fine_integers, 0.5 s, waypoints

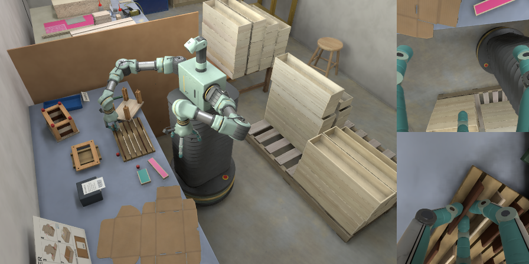R 559 -245 38, -2 2 -100, -98 19 2, 11, tips 0 -8 147, 14 9 146, -13 9 147. L 382 354 319, 0 0 -100, 24 -97 0, 142, tips 0 82 147, 71 -41 147, -71 -41 147. Base. Camera 911 1228 1444, -40 -57 -72, -82 58 0
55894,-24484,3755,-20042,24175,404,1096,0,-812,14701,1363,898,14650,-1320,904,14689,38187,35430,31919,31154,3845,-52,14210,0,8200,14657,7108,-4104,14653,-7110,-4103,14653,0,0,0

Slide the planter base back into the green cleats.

55950,-24522,3728,-20045,24176,410,5276,0,-3452,14625,2948,1786,14571,-2950,1786,14609,38199,35444,31909,31150,3844,-46,14210,0,8201,14657,7109,-4105,14653,-7110,-4103,14653,5,4,4
